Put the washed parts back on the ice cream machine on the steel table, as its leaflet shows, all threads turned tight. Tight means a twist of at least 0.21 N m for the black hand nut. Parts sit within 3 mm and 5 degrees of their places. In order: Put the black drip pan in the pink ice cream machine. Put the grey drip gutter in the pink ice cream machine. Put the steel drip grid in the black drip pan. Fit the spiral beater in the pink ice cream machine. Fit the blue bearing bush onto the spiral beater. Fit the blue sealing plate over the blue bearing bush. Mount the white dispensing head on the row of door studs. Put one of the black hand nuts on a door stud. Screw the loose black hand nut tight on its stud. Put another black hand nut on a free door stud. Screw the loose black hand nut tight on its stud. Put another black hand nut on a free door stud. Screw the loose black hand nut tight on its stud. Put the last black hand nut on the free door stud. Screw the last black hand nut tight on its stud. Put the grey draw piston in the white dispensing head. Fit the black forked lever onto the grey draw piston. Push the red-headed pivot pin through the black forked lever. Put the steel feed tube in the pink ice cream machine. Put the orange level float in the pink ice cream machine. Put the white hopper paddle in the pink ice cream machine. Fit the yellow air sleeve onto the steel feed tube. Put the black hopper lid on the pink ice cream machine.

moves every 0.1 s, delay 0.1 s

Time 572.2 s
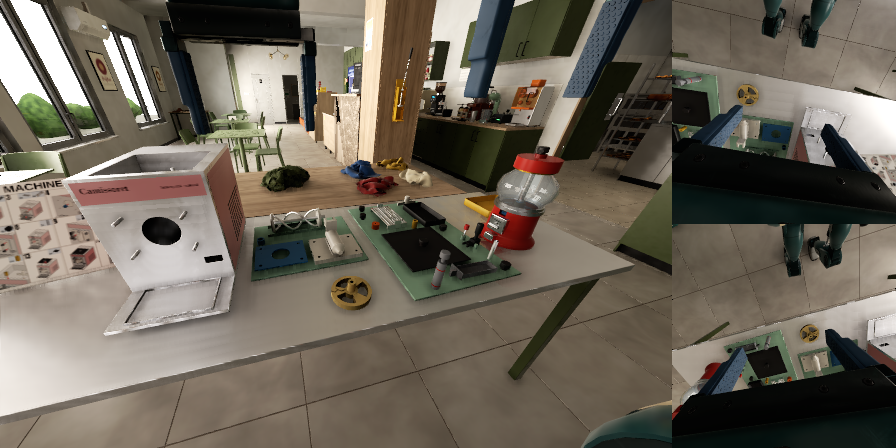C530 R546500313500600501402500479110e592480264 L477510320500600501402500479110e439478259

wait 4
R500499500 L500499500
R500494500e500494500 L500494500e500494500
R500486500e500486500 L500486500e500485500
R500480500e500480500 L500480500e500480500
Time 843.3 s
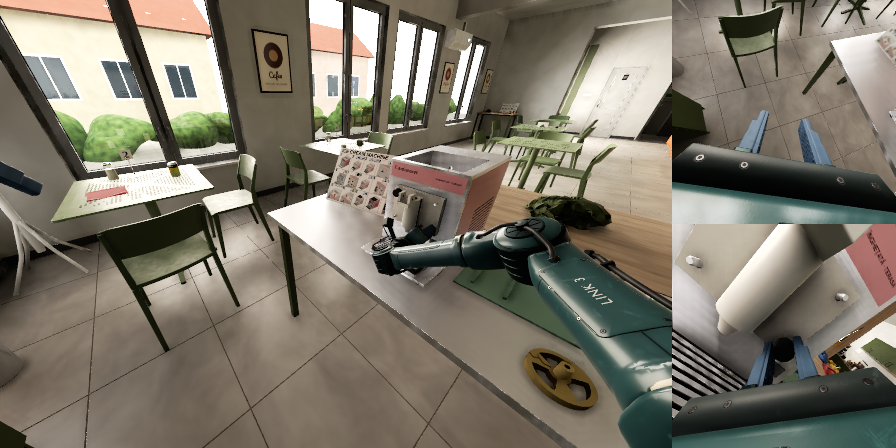C530 R574593400576500565544427448026e574552318 L381530327487576563598500520043e369517225

R499500501544500538500
R499500501544499538500
R500500501544499538500
R500500501544500539500
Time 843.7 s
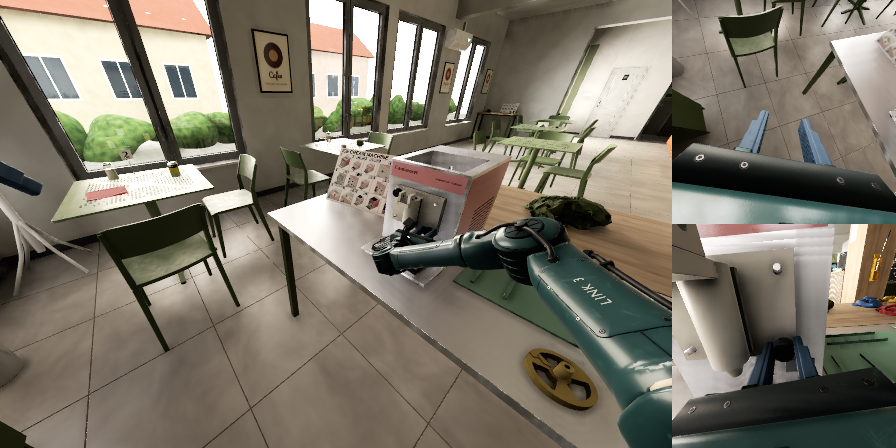C530 R574593400576499565565507424026e574552318 L381530327487576563598500520043e369517225

R500500500541500536500
R500500500526499523500
hold
hold
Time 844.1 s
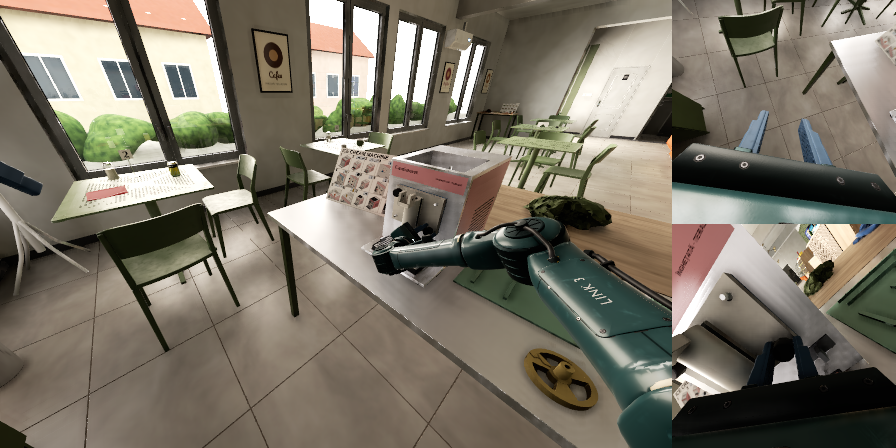C530 R574593400576500565554556437026e574552318 L381530327487576563598500520043e370517225

R500500500500500500500
hold
R500500500497500497510
R500500500482500484508
R500499500465500469500e491486503
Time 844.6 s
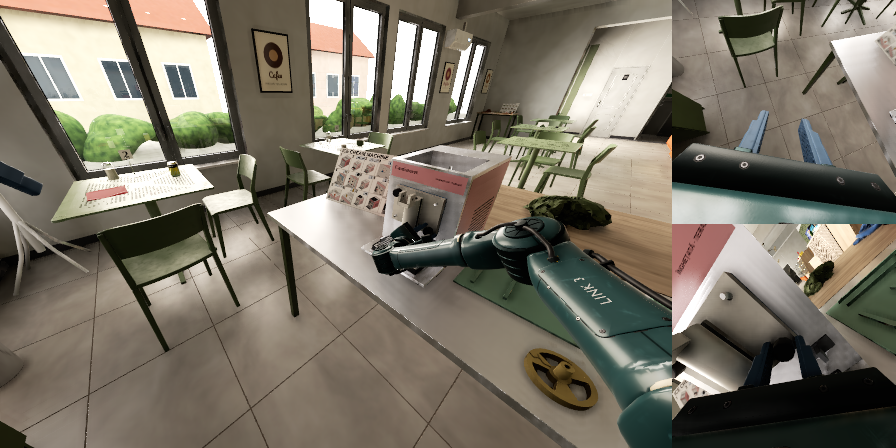C530 R574593400576500565559542431034e574551318 L381530327487576563598500520043e369517225

R500499500457500463500
R499499501455500461500
R500501500456500462500
R500500500457500462500
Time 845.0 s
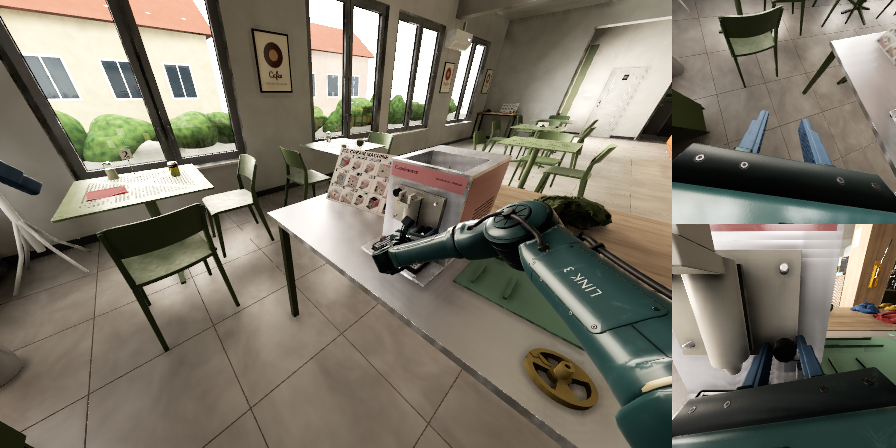C530 R574592400576500565559458431034e569545319 L381530327487576563598500520043e370517225

R500500500456500462500e493492501
R500500500455500461500e498496500
R500500500455501461500e501500499
R500501500456500461500e500501500
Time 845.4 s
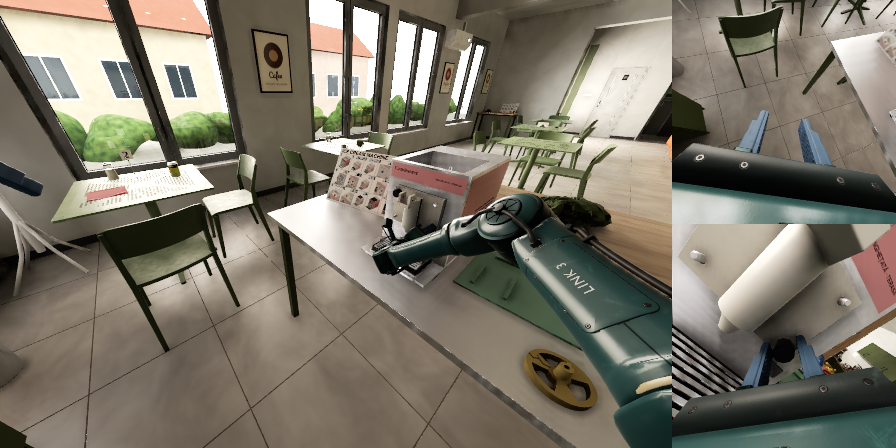C530 R574593400576500565516403482034e567544320 L381531327487576563598500520043e369517225

R500500500456500462500e501501500
R500499500456500462500e502501500
R500500500455500461500e499499500
R500500500456500462500e499498500
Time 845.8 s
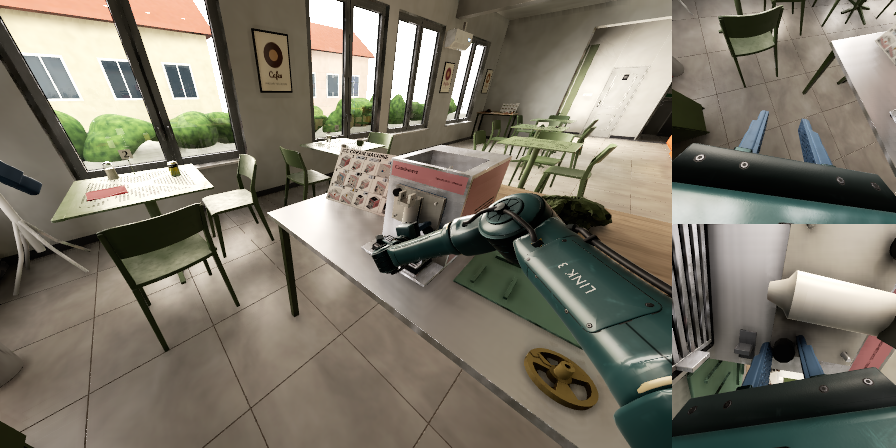C530 R574592400576500565461420546034e567543320 L381530327487576563598500520043e370517225

R500500500456500462500e501501500
R501500500456501462500e500502500
R500501500455500461500e500501500
R499499500456500461500e501501500
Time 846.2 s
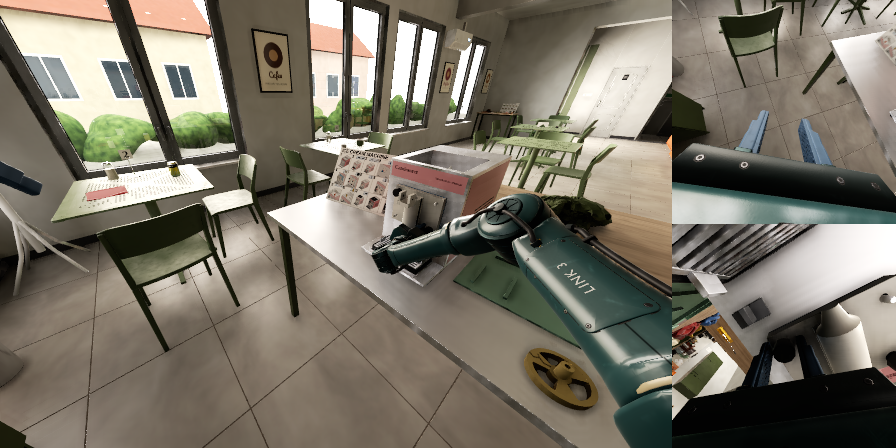C530 R574592400576500565435497576034e567543320 L381530327487576563598500520043e370517225

R500500500456500461500e500500499
R501501500455500461500e499499500
R500500500455500461500e499498500
R499499500456500461500e500500500
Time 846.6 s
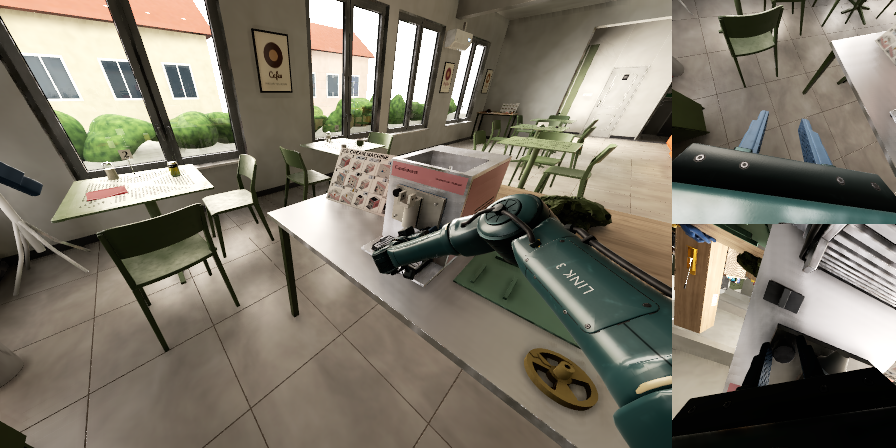C530 R574593400576500565464583543034e567543320 L381530327487576563598500520043e370517225

R500500500456500461500e501502500
R501500500462501467466e500501500
R500500500493501495500
R499500500526500523500
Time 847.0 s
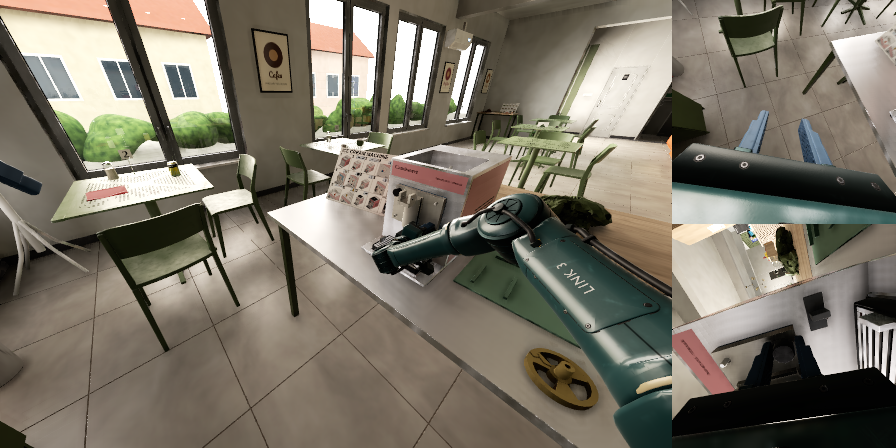C530 R574592400576500565492599510027e567544320 L381530327487576563598500520043e370517225

R499500500542500536500
R499500500545500539500
R499500500545500539500
R499500500544500538500
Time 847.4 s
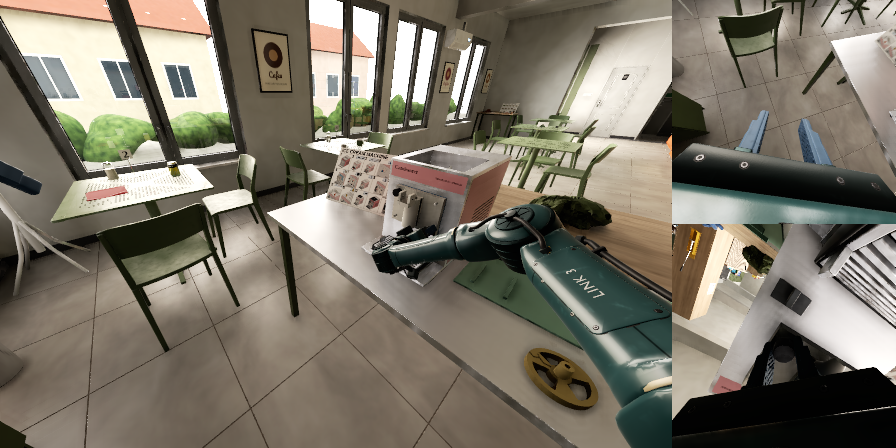C530 R574592400576500565442545568027e572548319 L381530327487576563598500520043e369517225

R499500500544500538500
R499500500545500538500e502505499
R499500500544500538500
R499500500544500538500
